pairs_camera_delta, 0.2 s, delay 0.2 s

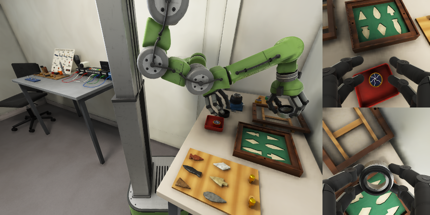R 518 12 603, 38 81 46, 48 26 -84, 39, tips 19 -27 146, 18 28 146, -18 28 146, -18 -27 146. L 288 11 691, 46 89 0, -70 37 -61, 44, tips 18 30 147, 18 -30 147, -18 -30 146, -18 30 146. Base. Camera 459, -4 -87 -49

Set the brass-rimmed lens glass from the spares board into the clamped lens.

R: position x=+0 y=+0 z=+0 grip=-15 thumb thumb_x=-1 thumb_y=+20 thumb_z=-7 index index_x=+2 index_y=-31 index_z=-12 middle middle_x=+2 middle_y=-31 middle_z=-12 ring ring_x=+2 ring_y=+30 ring_z=-12 | L: position x=+41 y=-47 z=+4 rotation rx=+0.4 ry=-6.3 rz=-2.8 grip=+1 thumb thumb_x=+0 thumb_y=+0 thumb_z=+0 index index_x=+0 index_y=+0 index_z=+0 middle middle_x=+0 middle_y=+0 middle_z=+0 ring ring_x=+0 ring_y=+0 ring_z=+1 | base forward=+0 left=+0 turn_left=+0.0
